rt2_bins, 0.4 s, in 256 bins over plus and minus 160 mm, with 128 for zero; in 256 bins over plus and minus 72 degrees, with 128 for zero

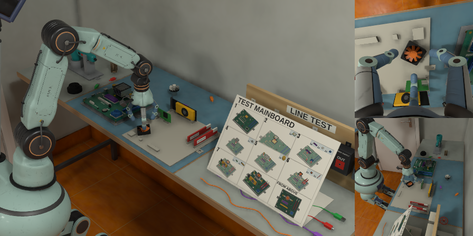R 408 -73 56, 1 0 -100, 60 80 1, 75, tips 0 -46 147, 39 22 147, -39 23 147. Base. Camera -658 -1385 1148, 58 61 -54, 72 -69 0

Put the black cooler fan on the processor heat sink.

0 129 127 118 128 128 128 120 128 128 128 128 128 128 128 128 128 128 128 128
